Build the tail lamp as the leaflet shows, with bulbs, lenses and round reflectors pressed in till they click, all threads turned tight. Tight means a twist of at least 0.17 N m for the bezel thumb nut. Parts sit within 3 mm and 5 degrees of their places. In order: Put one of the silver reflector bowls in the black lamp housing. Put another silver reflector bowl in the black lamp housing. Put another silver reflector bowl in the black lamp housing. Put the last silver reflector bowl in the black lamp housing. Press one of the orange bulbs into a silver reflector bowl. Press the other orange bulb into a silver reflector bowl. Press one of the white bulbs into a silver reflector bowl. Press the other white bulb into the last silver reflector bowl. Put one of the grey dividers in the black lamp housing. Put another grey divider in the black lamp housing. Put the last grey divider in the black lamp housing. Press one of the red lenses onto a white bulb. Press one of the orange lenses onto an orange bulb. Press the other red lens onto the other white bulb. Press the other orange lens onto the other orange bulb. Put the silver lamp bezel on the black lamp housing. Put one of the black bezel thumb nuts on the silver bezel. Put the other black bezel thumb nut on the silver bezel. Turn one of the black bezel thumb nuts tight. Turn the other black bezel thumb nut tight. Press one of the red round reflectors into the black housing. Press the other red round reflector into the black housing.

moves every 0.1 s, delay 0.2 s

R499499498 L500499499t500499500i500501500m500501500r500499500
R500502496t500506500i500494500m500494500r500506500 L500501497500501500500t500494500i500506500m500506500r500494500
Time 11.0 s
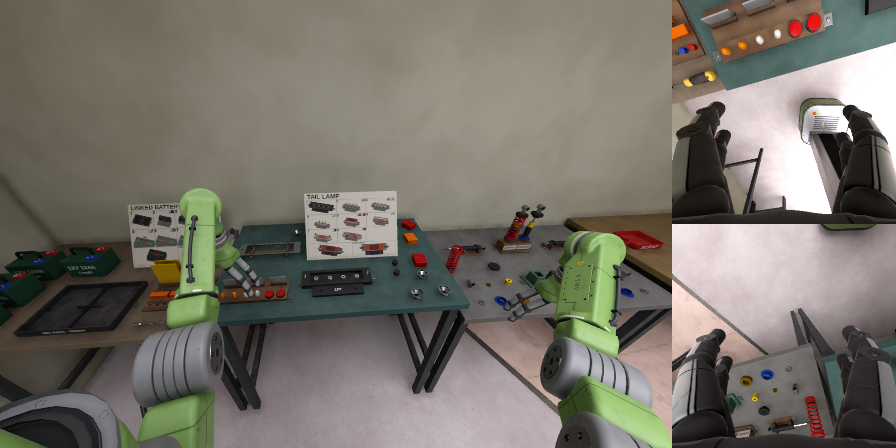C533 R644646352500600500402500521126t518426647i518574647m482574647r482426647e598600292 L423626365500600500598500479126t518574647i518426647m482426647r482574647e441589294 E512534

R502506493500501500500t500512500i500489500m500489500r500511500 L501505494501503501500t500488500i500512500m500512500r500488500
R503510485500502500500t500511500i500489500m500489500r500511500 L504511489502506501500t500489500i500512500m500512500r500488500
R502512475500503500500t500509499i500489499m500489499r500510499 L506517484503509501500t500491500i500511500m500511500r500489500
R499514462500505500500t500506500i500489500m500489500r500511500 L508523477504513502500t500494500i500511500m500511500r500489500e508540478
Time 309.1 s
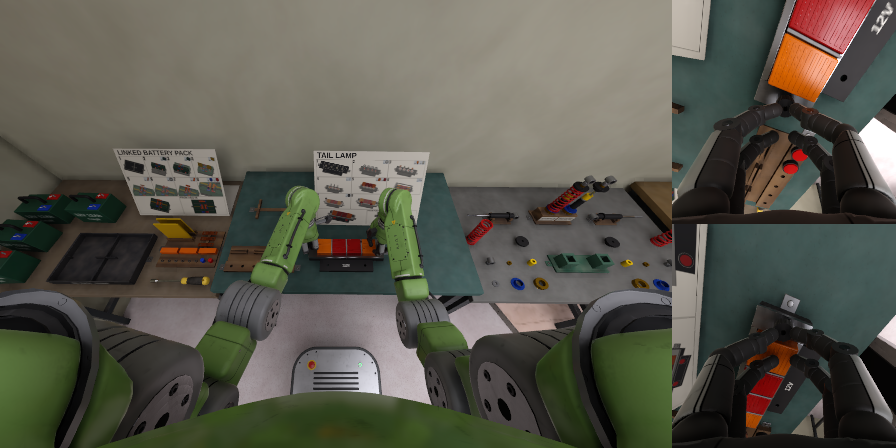C556 R537688352495600500539501408012t518487646i518515647m482514647r482486646e546635276 L473687353496600500536501407007t519513647i518490646m482487646r482513647e458617279 E500557

R505506507500561501500e501502501 L504508506499560502500
R506506506500561500500 L506507504499560502500i500488504
R507506505499560501500t501493503 L507507503499561502500t499501500i500487505
R509506503499560501500t501493503i500498499 L508508502499561501500
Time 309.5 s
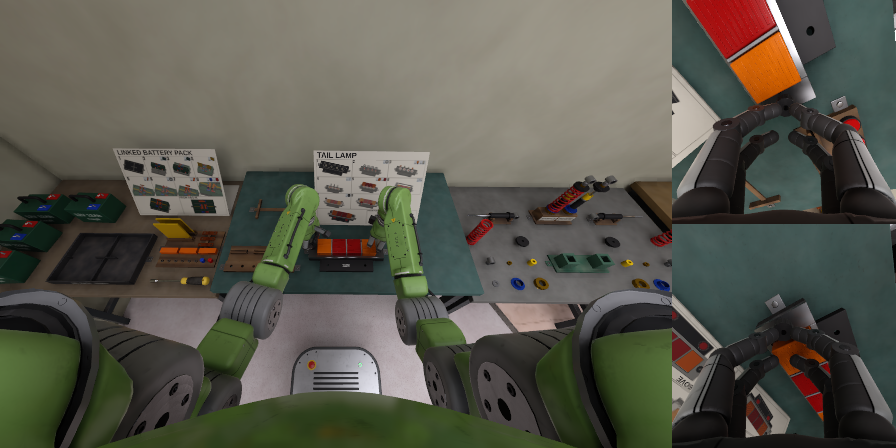C556 R538687356496600504443501418012t518487646i518515647m482514647r482486646e546635278 L474687357497600504441501419007t519513647i518490646m482487646r482513647e458620280 E500557

R510506501500561501500i500498499 L508508500500561501500i500487505
R510505499500561500500t501495501i500498500 L508508496500561501500
R510504498500561500500t500500499 L508508494500561501500i500487505
R510504497501560500500t499503498 L507508493500561501500i500487505
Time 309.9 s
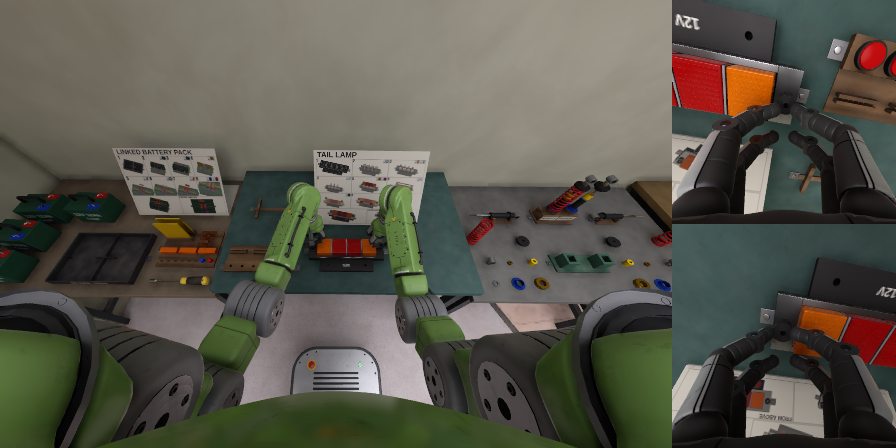C556 R540687357500600505400500493018t519480649i518514645m482514647r482486646e546636278 L477686359501600506400501496010t518514647i518488646m482487646r482513647e458622280 E500557

R509504496500561499500t499505498 L506508491500561501500
R508504494500561499500t499505499i500499502 L504508489500561501500i500488504
R507504492500561499500t500505499 L503506490500561501500i500495501
R504504490500560499500 L503504489500561500500t500500501i500506498
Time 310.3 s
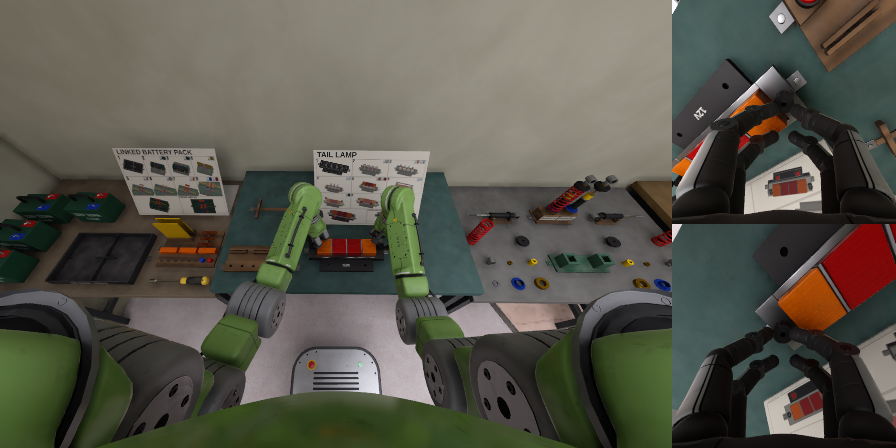C556 R543688356502600504424499565017t519481648i518514645m482514647r482486646e547637278 L480686358505600504426500567012t518514647i518486647m482487646r482513647e459624280 E500557

R502505489499561499500t501506498 L502503489500561499500i500510497
R500505489499561499500 L500503489500560500500i500509497
R499505490499558499500i500500501 L499503490499558500500i500507497
R500502493499539500500t500503499 L499500493499539500500i500507497
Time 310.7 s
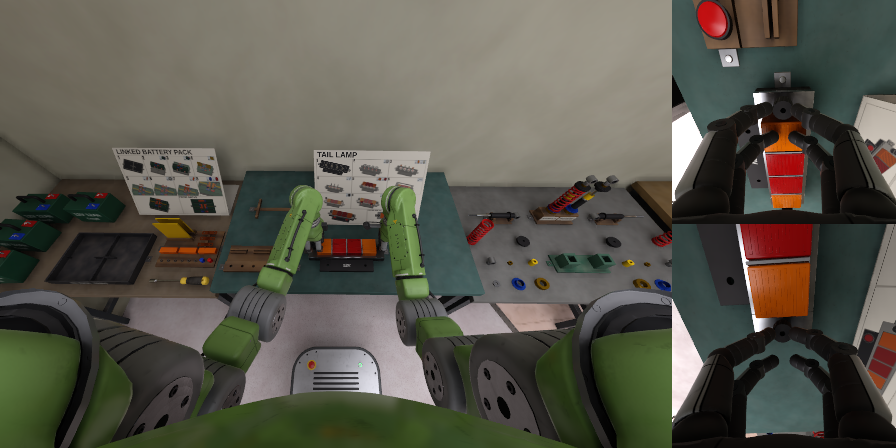C557 R545687353505600501503499600014t518484647i518513646m482514647r482486646e547638276 L481688353505600500507500600019t519514647i518479649m482487646r482513647e459626279 E500557

R501498497i500501502 L500495497t499497499i500508497
R500497498t500501500 Lt499496499i500508497
R500498499500501499500t500501500i500502501 Li500507498
Rt500499500i500501499 L500498499500501500500t500499499
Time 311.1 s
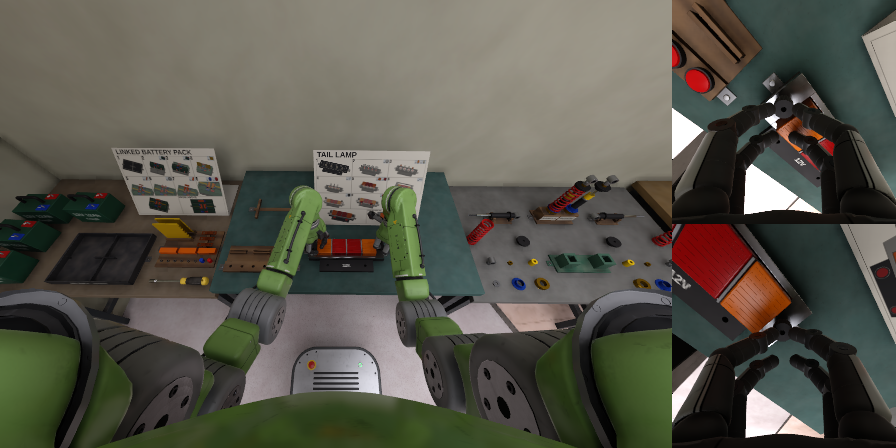C557 R544687350503600497565500576010t519487646i518513647m482514647r482486646e547638276 L480687350504600497567500574015t518515647i518484647m482487646r482514647e458627277 E500557

Rt500498501i500500499 Lt500501500
R500499499500498500500t500496501i500501499m500502500r500499500 L501499500500498500500t500503500i500504498m500498500r500502500
R502500501501483502500t500492500i500507499m500507500r500493500 L502501501501479502500t500508500i500493500m500492500r500507500
R504500503502465505500t500492500m500507500 L504500504503457504500t500508500i500489501r500508500
